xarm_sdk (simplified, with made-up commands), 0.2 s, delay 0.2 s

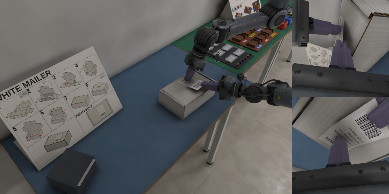R 377 -31 895, 22 10 -97, -43 90 -1, 0. L 301 6 899, 92 -31 -23, -20 14 -97, 0. Base. Camera 375 836 1563, 17 -71 -68, -97 -23 0
right.set_servo_cartesian([377.1, -30.7, 895.0, -179.7, 14.2, -154.3])
right.set_gripper_position(0)
left.set_servo_cartesian([300.9, 5.5, 898.6, -103.4, 3.7, -109.6])
left.set_gripper_position(1)
base.move(0.0, 0.0, 0.0)

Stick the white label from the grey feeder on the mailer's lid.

right.set_servo_cartesian([376.8, -29.8, 889.7, -179.8, 14.2, -154.2])
left.set_servo_cartesian([300.5, 6.4, 898.8, -103.5, 3.6, -109.6])
left.set_gripper_position(128)
base.move(0.1, 0.0, 0.0)
